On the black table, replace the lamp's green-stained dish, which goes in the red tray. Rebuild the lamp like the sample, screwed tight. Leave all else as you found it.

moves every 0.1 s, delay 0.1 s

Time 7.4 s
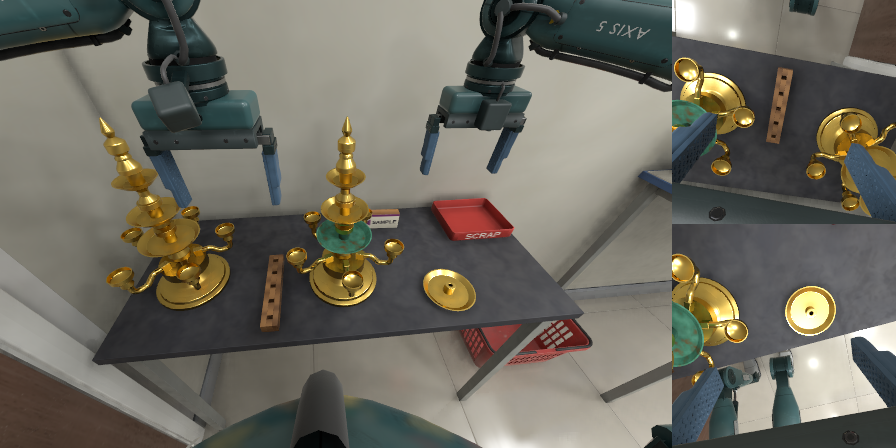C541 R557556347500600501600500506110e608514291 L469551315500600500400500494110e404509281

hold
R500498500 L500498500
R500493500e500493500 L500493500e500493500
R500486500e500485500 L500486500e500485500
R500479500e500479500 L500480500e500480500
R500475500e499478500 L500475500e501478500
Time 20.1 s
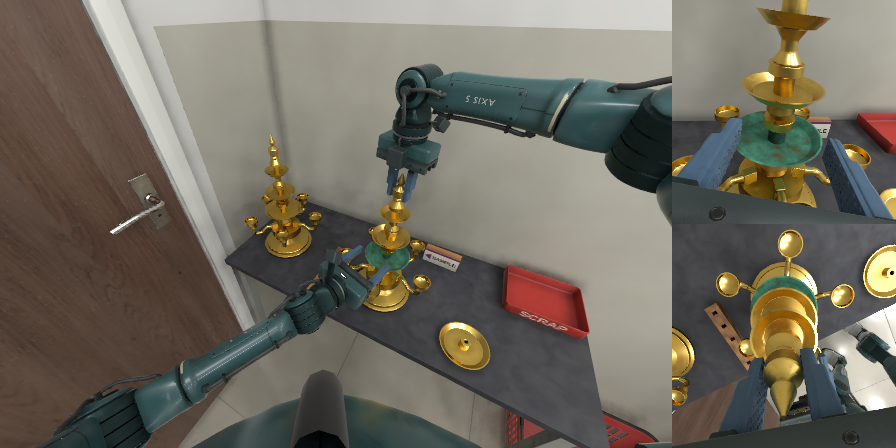C541 R538581364500600501585501447029e588526305 L528617350562518576576507436070e435610261

R502497501500444499500 L505512501491490500500e521506493
R502497501500444499500 L503507500494494500500
R501496501500448499500 L501502500
R501496501500467499500
hold
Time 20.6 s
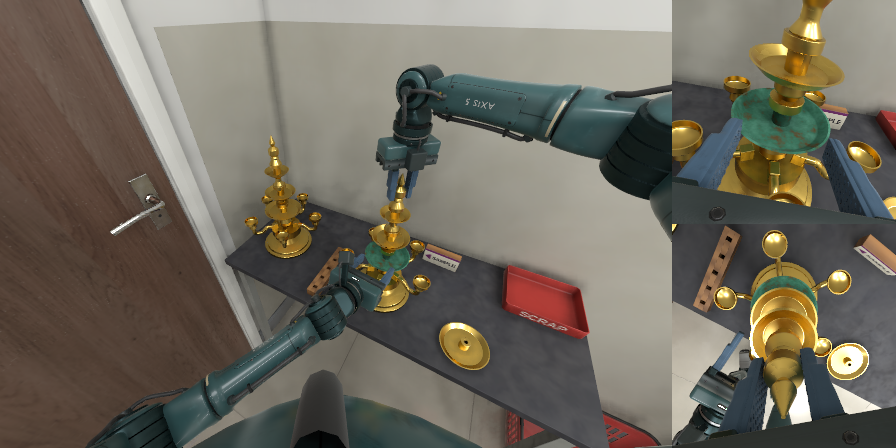C541 R538581363500600501591500541029e588528306 L529621350553526581584500445070e441612260

hold
hold
R501496501501500499510
hold
hold
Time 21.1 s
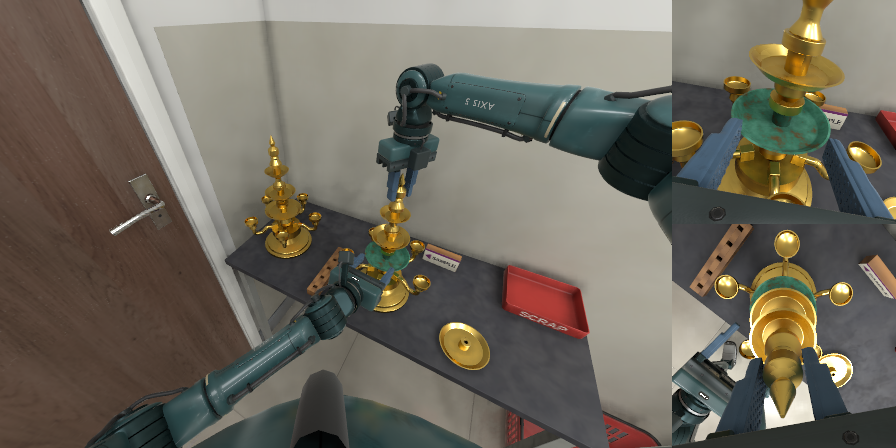C541 R538580364500600501589499545039e588527306 L529621350553526580583500445070e441611260

R500501500500501500500
R500501500500513500500
R500501500500534500500
R499500500500550500500
R499500500500555500500e498494499
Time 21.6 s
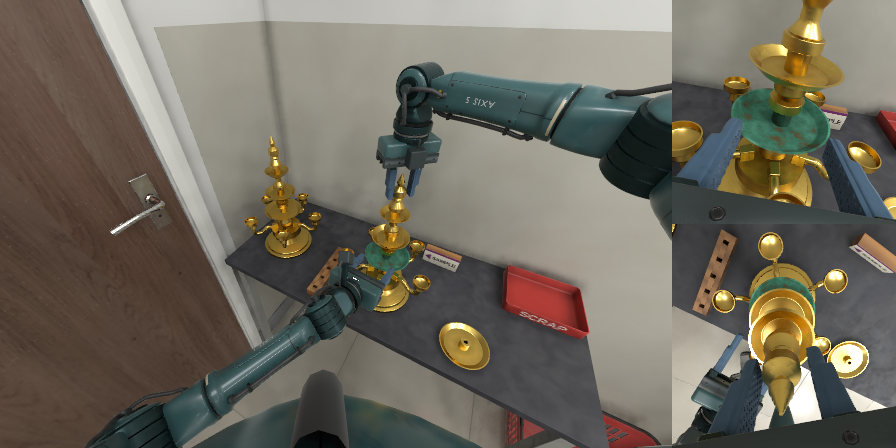C541 R538581364500600501600500504039e587527306 L529621350553526580583500445070e441611260

R500500500500556500500
R500500500501556500500
R500500500501556500500
R500500500501556501500
R500501500500555501500
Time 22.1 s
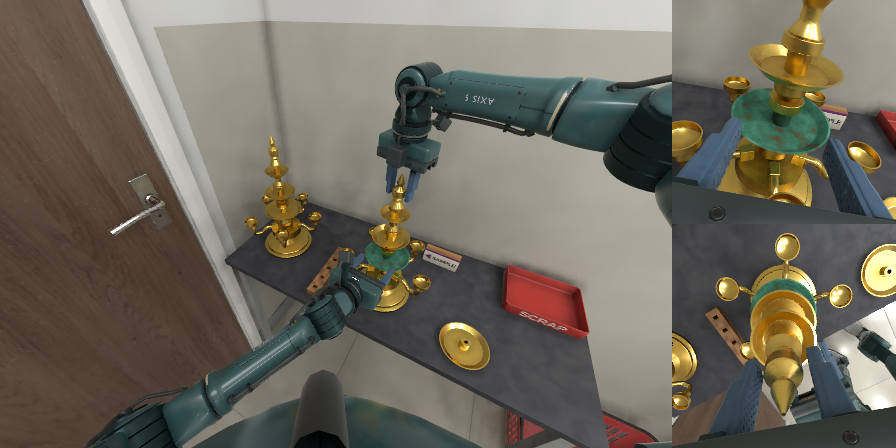C541 R538580364500600501555501416039e587525306 L529621350553526580583500445070e441611260

R501501500500556500500e498494499
R500500500500556500500
R500499500501556500500
R500500500501556500500
R500501499500556500500
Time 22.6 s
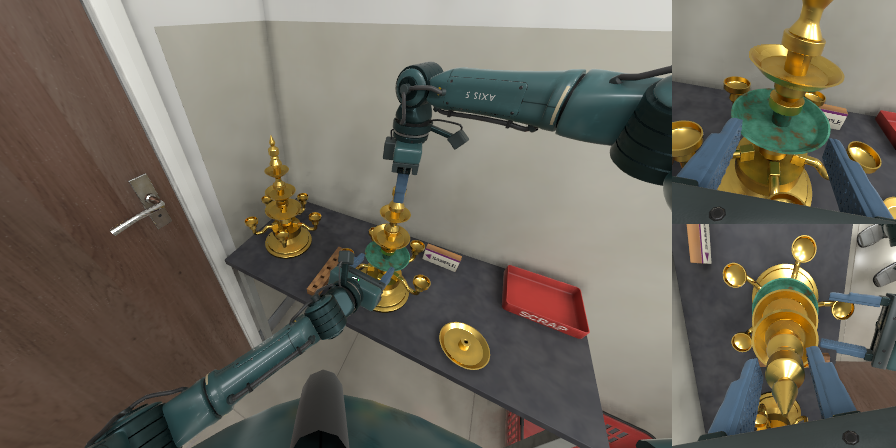C541 R538581364501600501457501410039e586522305 L529621350553526580583500445070e441611260

R499501499500556501500e498493499
R500500500501556500500
R500499500501556500500
R500500500500555500500
R500500500500555500500
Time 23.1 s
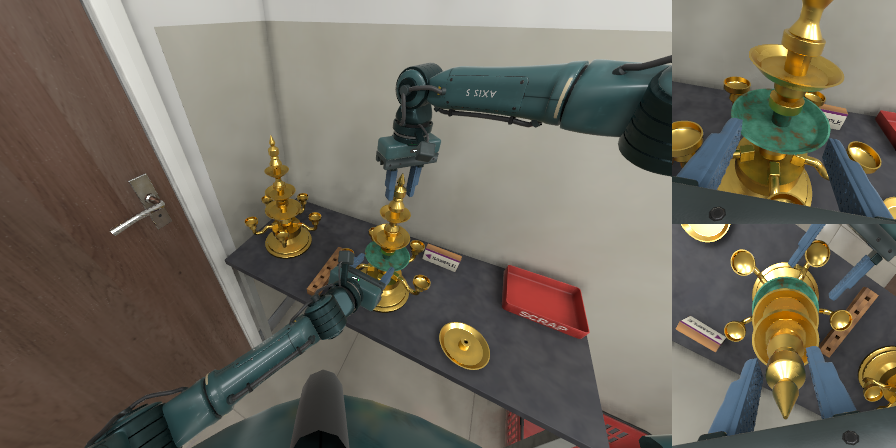C541 R538581364500600501400500490039e585519305 L529621350553526580583500445070e441611260

R500501500500556500500
R500500500500556500500
R500500500501556500500e496491498
R500500500501556500500
R500500500500556500500
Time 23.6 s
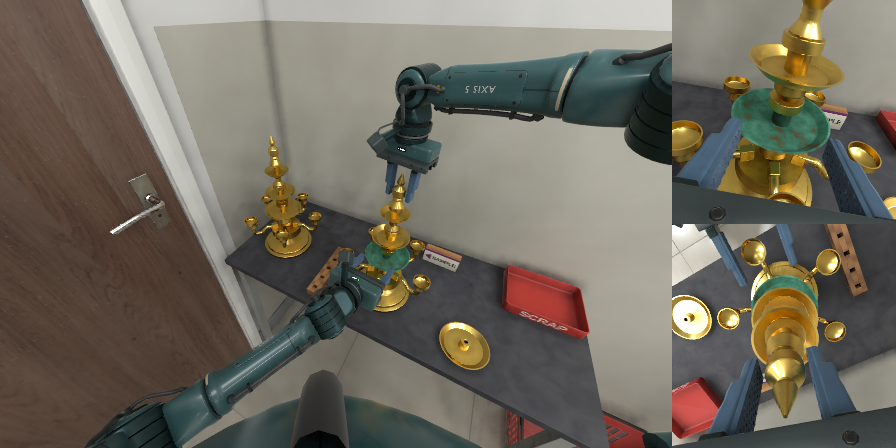C541 R538581364501600501432499574039e584516304 L529621350553526580583500445070e441611260

R500500500500556500500
R499500500500556500500
R500501500500556500500
R500500500501556500500e495491498
R500500500501543500500
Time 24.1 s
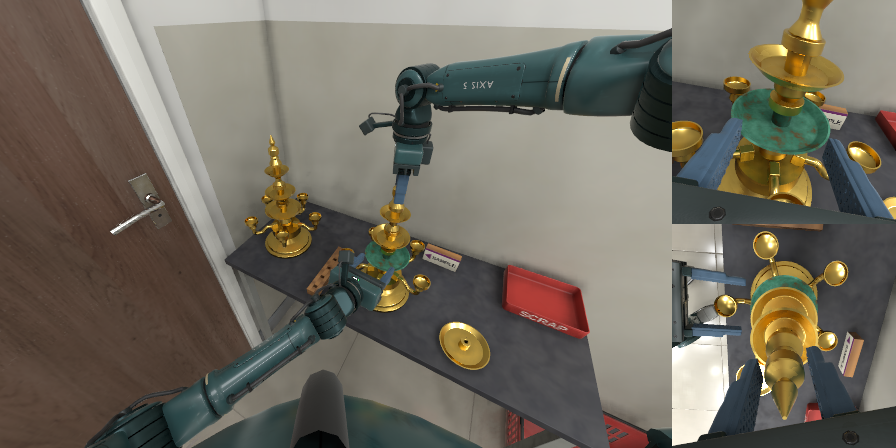C541 R538581364501600501538499592039e581512303 L529621350553526580583500445070e441611260

R500500499500521500500
R500500500
hold
R500500500500500500461
hold
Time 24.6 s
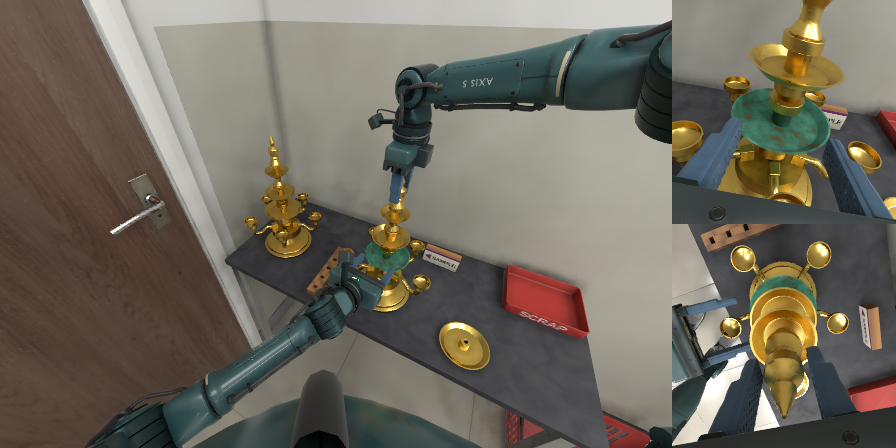C541 R538581364501600501555499584038e581511303 L529621350553526580583500445070e441611260

hold
hold
hold
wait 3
R500500500500477500500
R500500500500454500500
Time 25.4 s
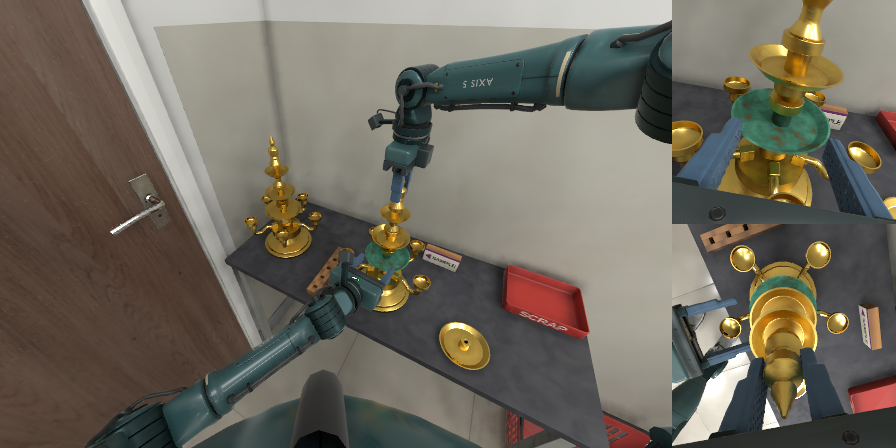C541 R538581364501600501545499589029e581512303 L529621350553526580583500445070e441611260

R500499500500445500500
R500499500499445500500
R500499499499444500500
R500499499499444500500e502504501
R500499499499444500500
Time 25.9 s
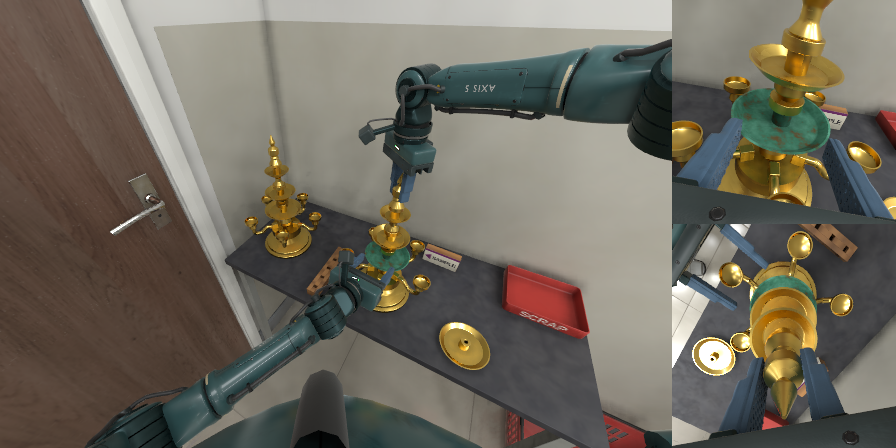C541 R538581364500600502447499585029e584516304 L529621350553526580583500445070e441611260

R500499499499444500500
R500499499499444499500
R500499499499444499500
R501498499499444499500
R501498499500445499500
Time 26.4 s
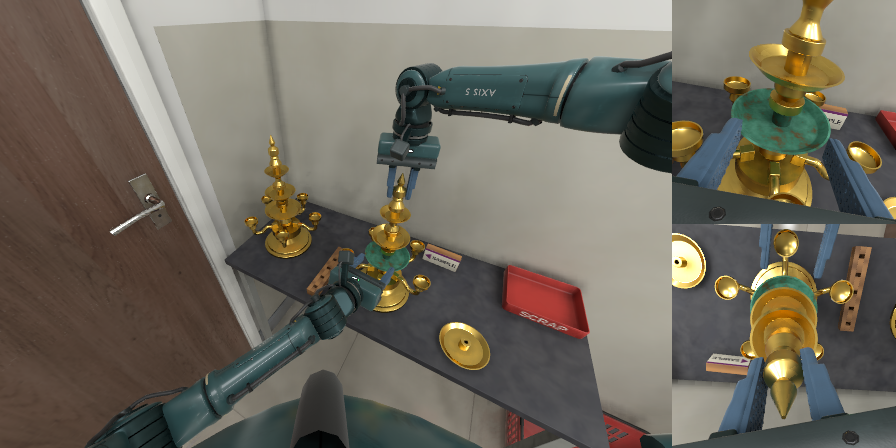C541 R538581364500600501400500499029e585519304 L529621350553526580583500445070e441611260

R501498499500444499500
R501498499500444499500e501502500
R501498499500444499500
R501498499500445499500
R502498499500444499500
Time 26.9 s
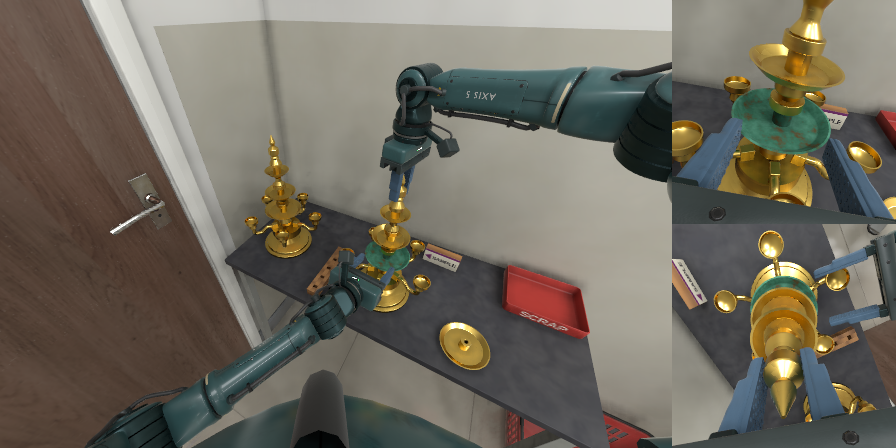C541 R538581364500600501449501414029e586522305 L529621350553526580583500445070e441611260

R502498499500444499500
R502498499500445499500
R502497499500445499500
R502497500500444499500e500500500
R502497500500444499500
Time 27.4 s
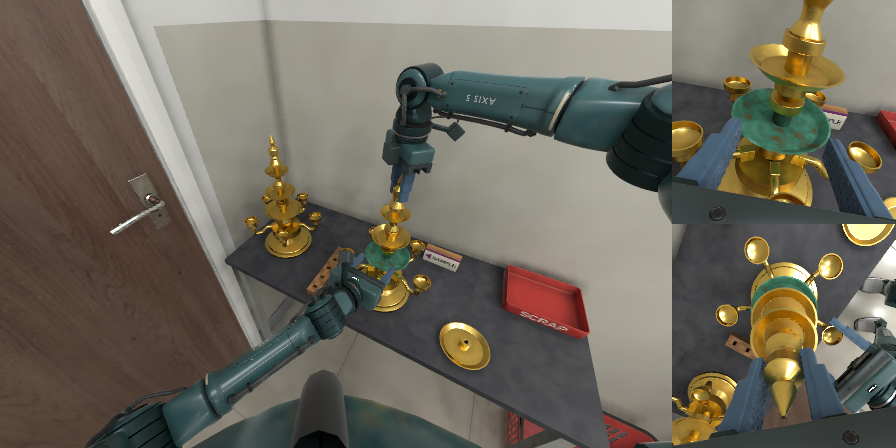C541 R538581364500600501547501412029e587525305 L529621350553526580583500445070e441611260

R502497500500444499500
R502497500500445499500
R502497500500444499500
R502497500500444499500
R501497500500444499500
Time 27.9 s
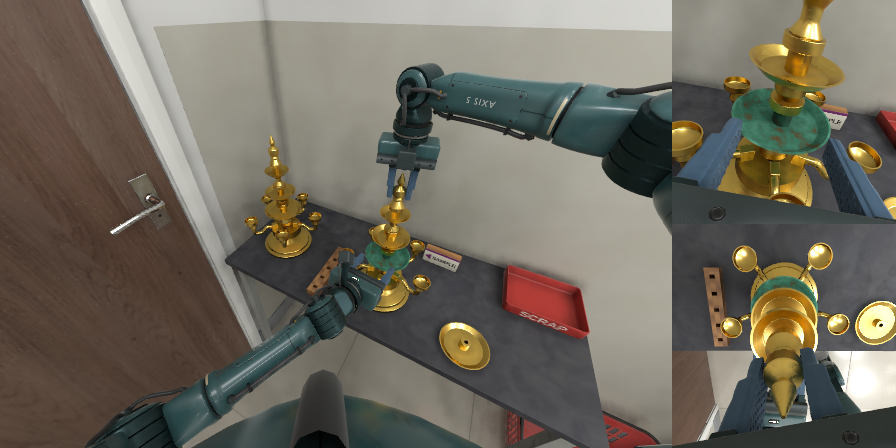C541 R538581363499600501599501485029e588527306 L529621350553526580583500445070e441611260

R501496500500448499500e499499500
R501496500500467499500e498496500
hold
hold
hold
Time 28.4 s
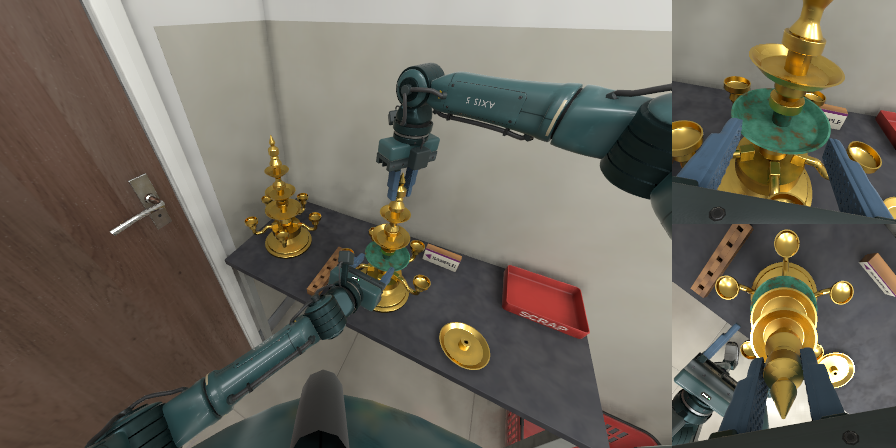C541 R538581363500600501590500543029e588527306 L529621350553526580583500445070e441611260

R501496500501500499510
hold
hold
hold
R499502500499512500500
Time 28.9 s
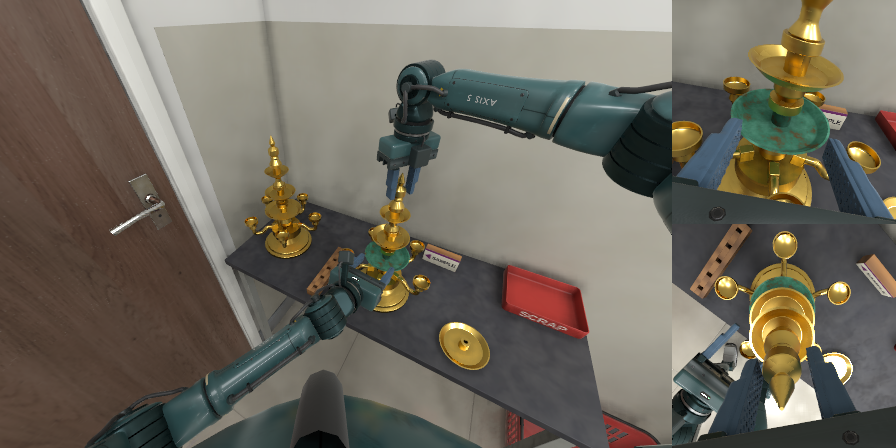C541 R538580364500600502590499543039e588527306 L529621350553526580583500445070e441611260

R500501500500534500500
R500501500500550500500
R500500500500555500500
R500500500500556500500
R500500500501556500500
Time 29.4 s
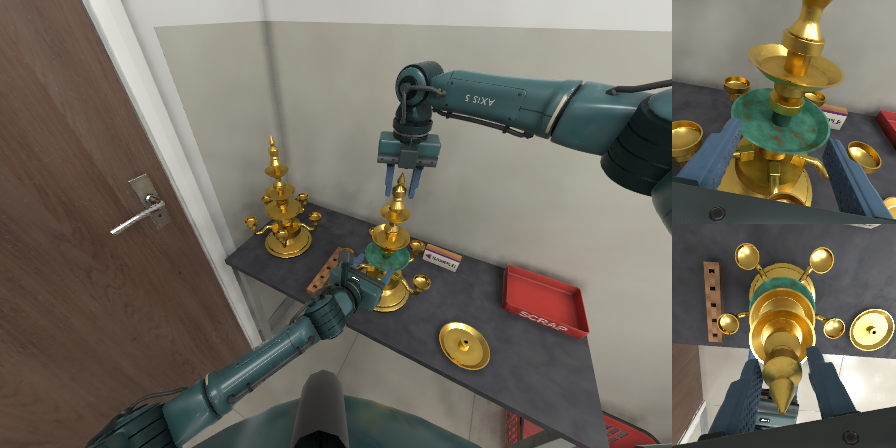C541 R538580364501600501596500473039e587526306 L529621350553526580583500445070e441611260

R500500500501556500500e499494499
R500500500501556501500
R500500500501556501500
R501501500500555500500
R500500500500555500500
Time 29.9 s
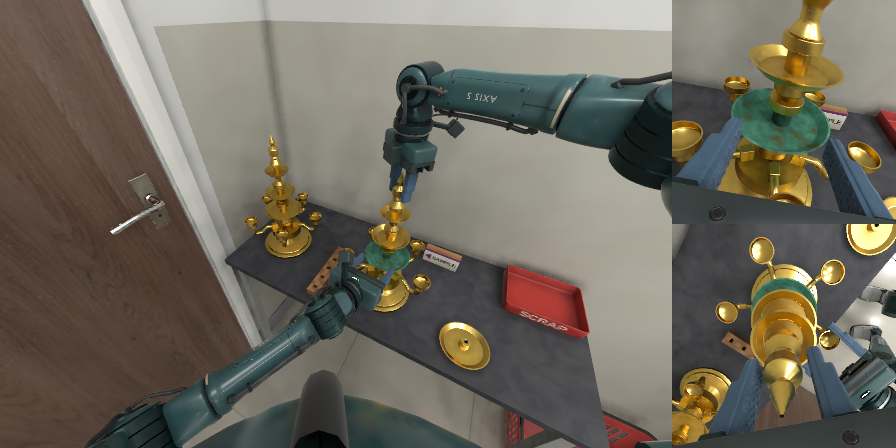C541 R538580364500600501526501403039e587524305 L529621350553526580583500445070e441611260

R499500500500555500500e497493499
R500500500501556500500
R500500500501556500500
R500500500500556501500
R500500500500556501500
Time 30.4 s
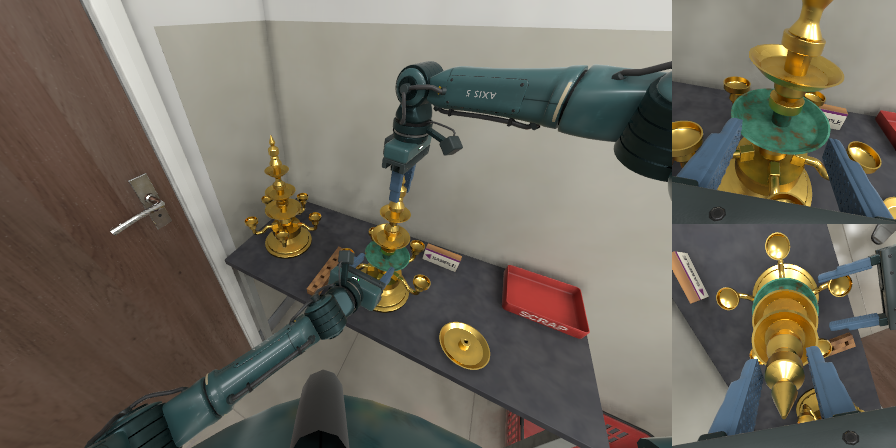C541 R538580364500600501424501435039e586521305 L529621350553526580583500445070e441611260

R500500500500556500500
R499500500500555500500e496492499
R500501500500556500500
R500500500501555500500
R500501500500555500500
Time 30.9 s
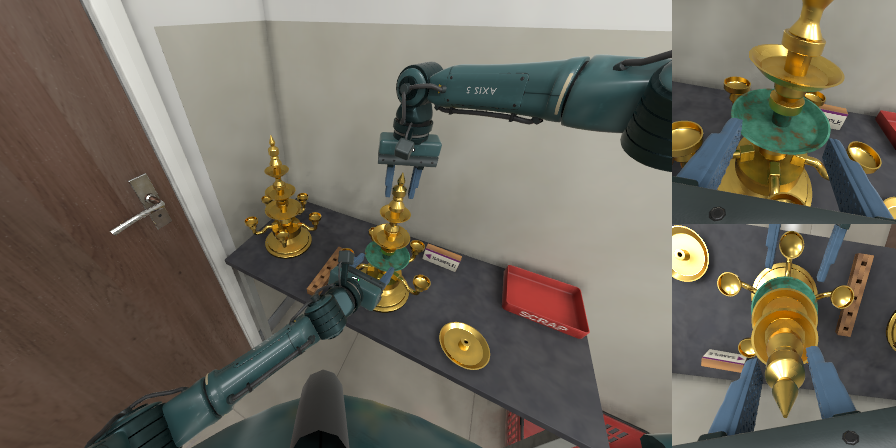C541 R538581364500600501402500521039e585518304 L529621350553526580583500445070e441611260

R500500500500556500500
R500500500500556500500
R500500500500556500500
R500500500500556500500e494490498
R500500500500555500500
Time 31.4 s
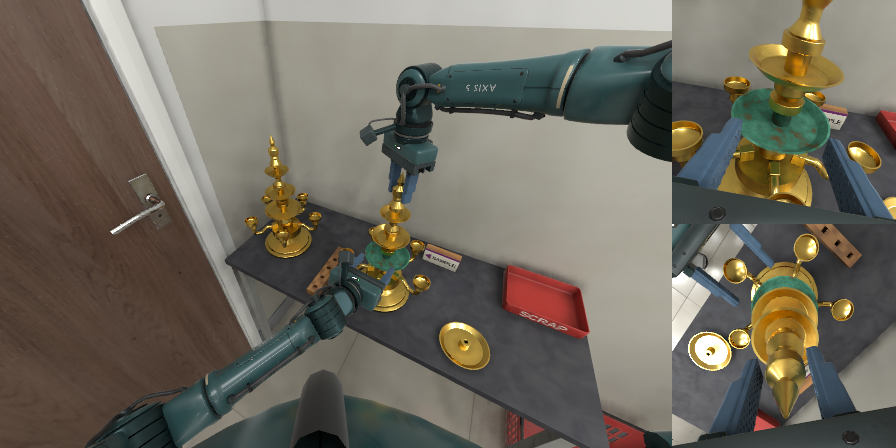C541 R538581364500600501477499597039e583514303 L529621350553526580583500445070e441611260

R500500500500555500500
R500500500500556500500
R500500500500544500500
R500500500500522500500
R500500500
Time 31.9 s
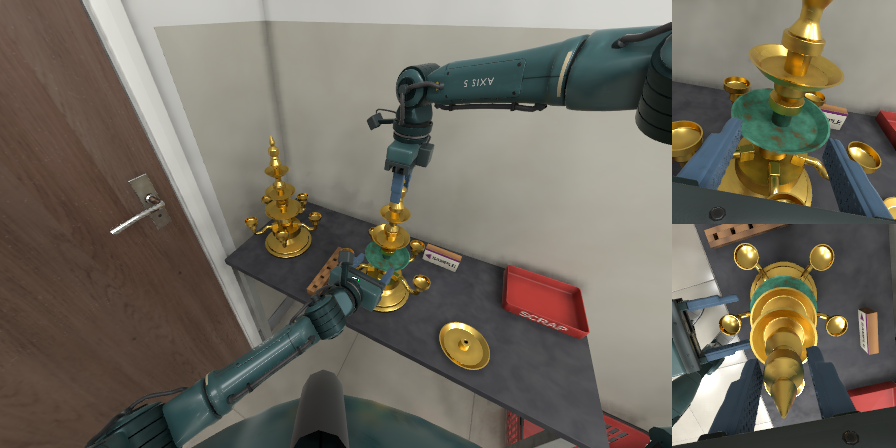C541 R538581364500600501554499584039e581511303 L529621350553526580583500445070e441611260

hold
R500500500500499500461
hold
hold
hold
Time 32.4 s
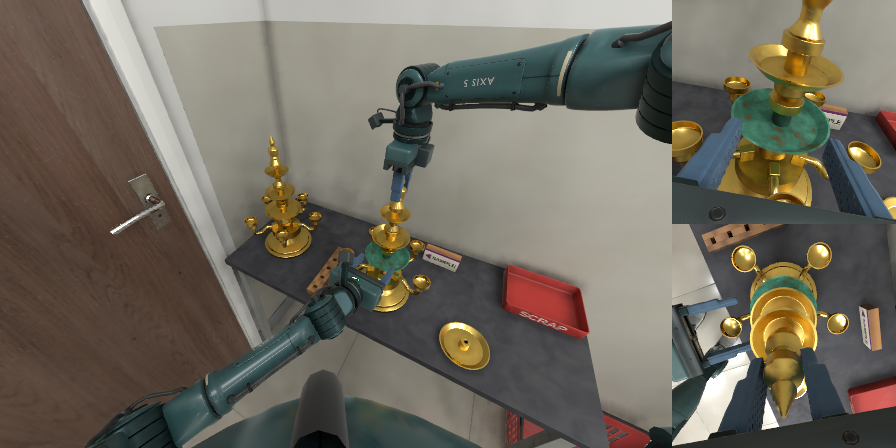C541 R538581364500600501554499584029e581511303 L529621350553526580583500445070e441611260

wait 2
R500500500500478500500
R500500500500455500500
R500500500500445500500
R500500500500444500500
R500499499500444500500
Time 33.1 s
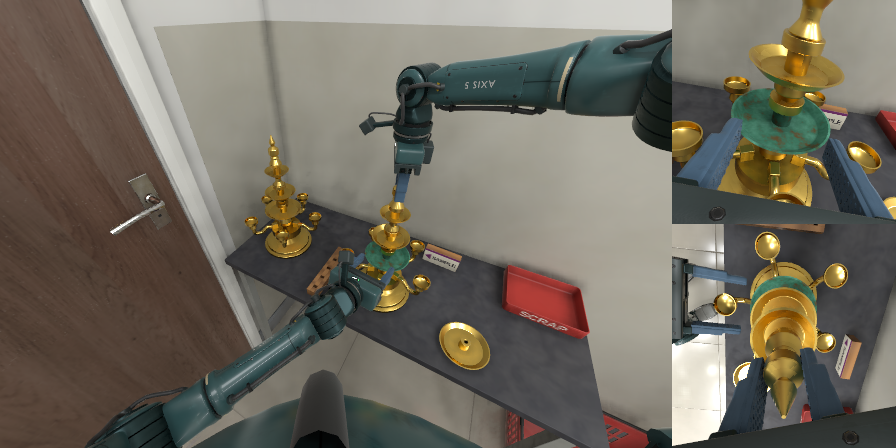C541 R538581364500600501505499600029e583514303 L529621350553526580583500445070e441611260

R500499499500444500500
R500499499500444499500
R500499499500444499500e501503501
R500499499500444499500
R500499499499445499500
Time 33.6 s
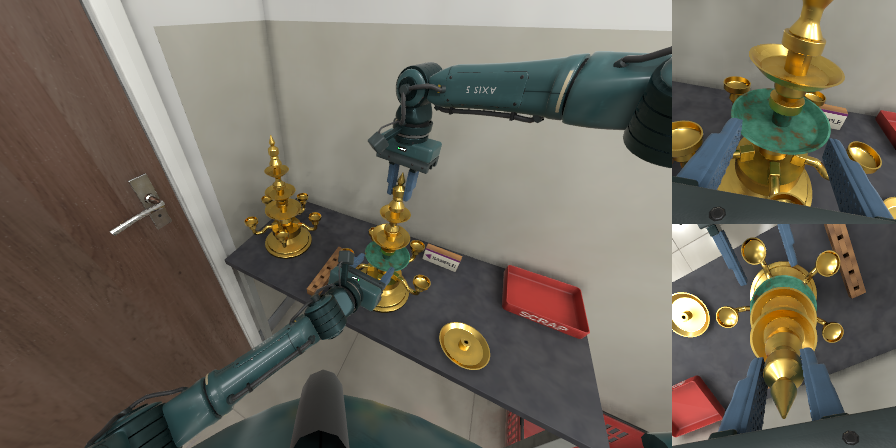C541 R538581364500600502412499548029e585518304 L529621350553526580583500445070e441611260

R501499499499444499500
R501499499499445499500
R501498499500444499500
R501498499500444499500
R501498499500444499500e501502500
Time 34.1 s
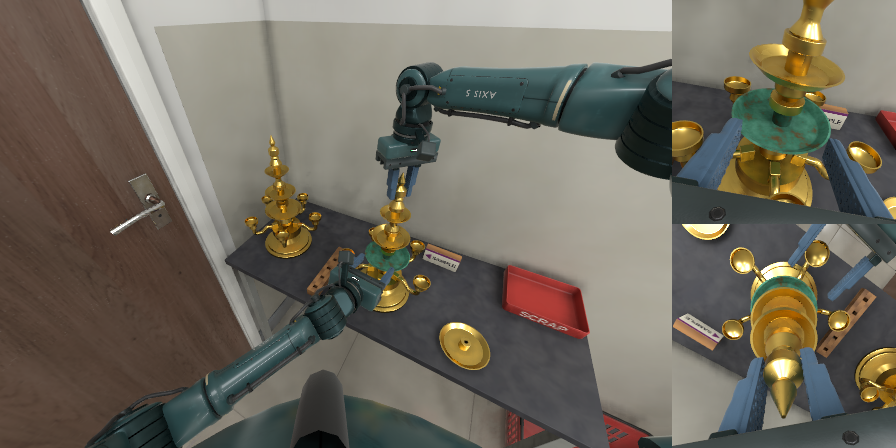C541 R538581364500600501409500459029e586521305 L529621350553526580583500445070e441611260

R501498499500444499500
R502498499500445499500
R502498499500445499500
R502498499500444499500
R502497499500444499500
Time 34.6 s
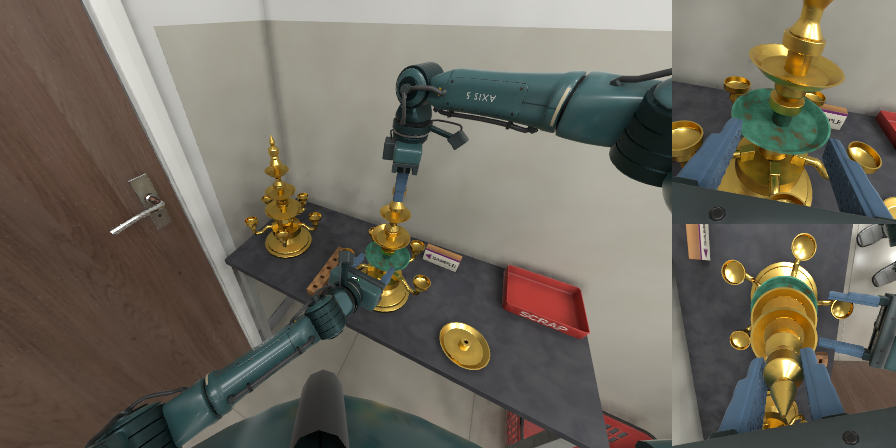C541 R538581364500600501498501400029e587524305 L529621350553526580583500445070e441611260

R502497500500445499500e500500500
R502497500500445499500
R502497500500444499500
R502497500500445499500
R502497500500445499500
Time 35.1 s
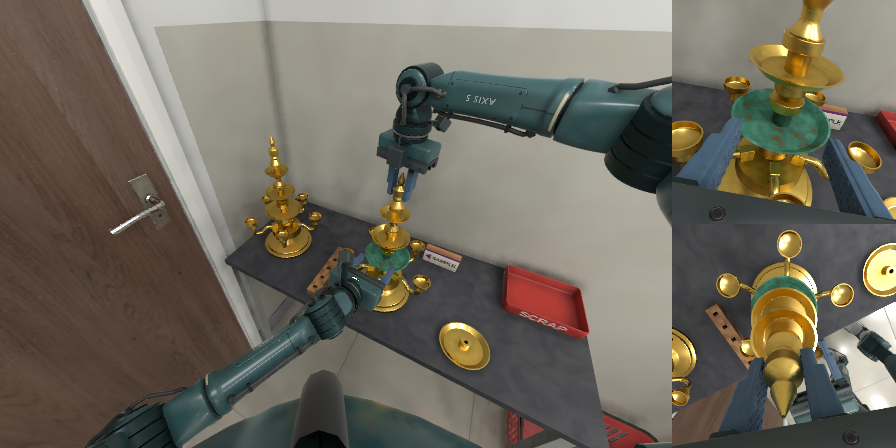C541 R538581364500600501584501446029e588526306 L529621350553526580583500445070e441611260

R502497500500444499500
R501497500500444499500
R501496500500448499500
R501496500500467499500e498497500
hold
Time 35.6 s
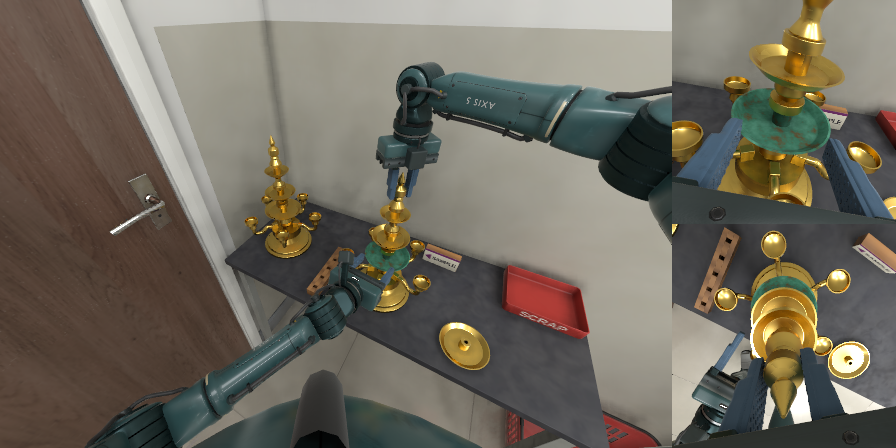C541 R538581363500600501592500539029e588528306 L529621350553526580583500445070e441612260

hold
hold
R501497500501500499510
hold
R500498500
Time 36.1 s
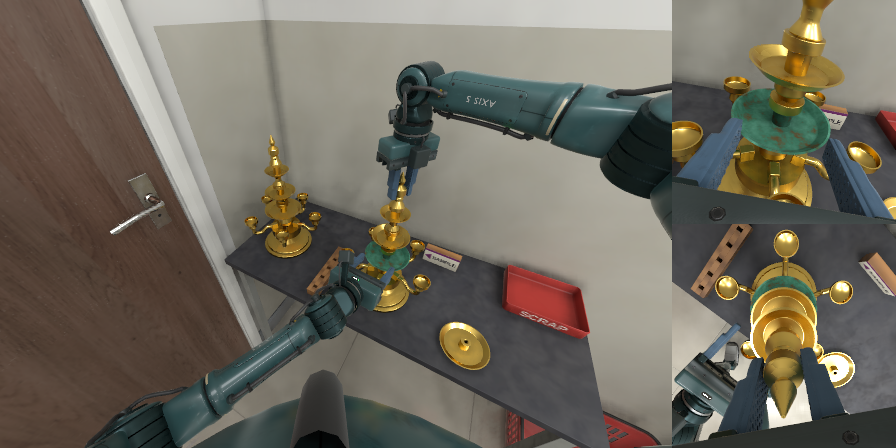C541 R538580364500600501590500543033e588527306 L529621350553526580583500445070e441611260

hold
R499501500499512500500
R500501500500534500500
R500501500500550500500
R500500500500555500500
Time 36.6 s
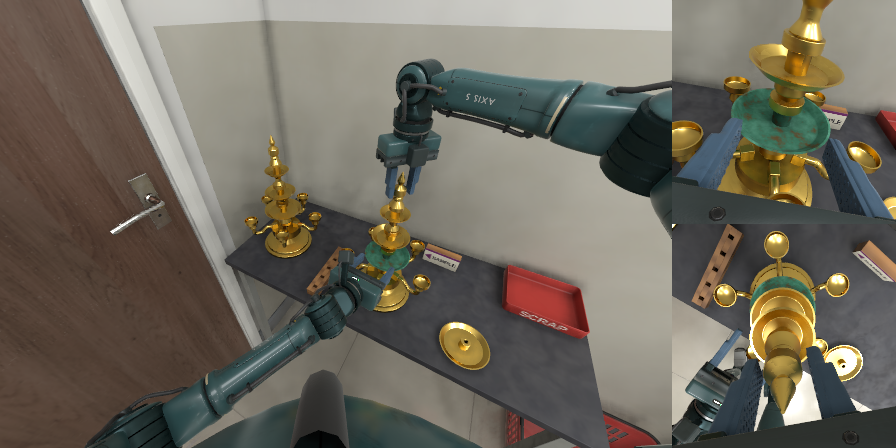C541 R538580364501600501599499512039e587526306 L529621350553526580583500445070e441611260

R500500500501556500500
R500500500501556500500e500495499
R500500500501556501500
R500500500500556501500
R500501500500556500500
